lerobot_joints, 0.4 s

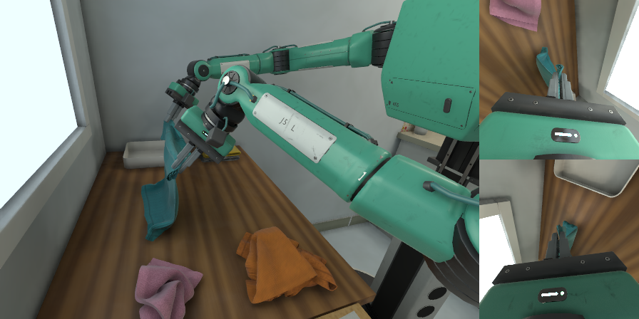R joints 74 47 -83 73 87 -46 75, 793 -319 1001, 50 32 -81, -62 -52 -59, 3. L joints 54 22 -58 93 33 -77 131, 715 56 1004, 57 -17 -80, 77 -21 60, 4. Torso joints 740. Base. Camera 661 508 1227, -15 -90 -41, -99 13 8
{"right_j1.pos": 74.3, "right_j2.pos": 47.0, "right_j3.pos": -83.2, "right_j4.pos": 73.3, "right_j5.pos": 86.6, "right_j6.pos": -46.3, "right_j7.pos": 74.7, "right_grip.pos": 3, "left_j1.pos": 53.7, "left_j2.pos": 21.9, "left_j3.pos": -58.1, "left_j4.pos": 93.3, "left_j5.pos": 32.6, "left_j6.pos": -77.3, "left_j7.pos": 130.8, "left_grip.pos": 4, "t1.pos": 739.8, "forward.pos": 0.0, "left.pos": 0.0, "turn_left.pos": 0.0}

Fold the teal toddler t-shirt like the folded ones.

{"right_j1.pos": 71.1, "right_j2.pos": 54.1, "right_j3.pos": -87.1, "right_j4.pos": 84.8, "right_j5.pos": 80.3, "right_j6.pos": -45.9, "right_j7.pos": 82.4, "right_grip.pos": 0, "left_j1.pos": 48.0, "left_j2.pos": 22.3, "left_j3.pos": -61.7, "left_j4.pos": 100.3, "left_j5.pos": 30.3, "left_j6.pos": -82.3, "left_j7.pos": 136.6, "left_grip.pos": 1, "t1.pos": 739.3, "forward.pos": 0.0, "left.pos": 0.0, "turn_left.pos": 0.0}
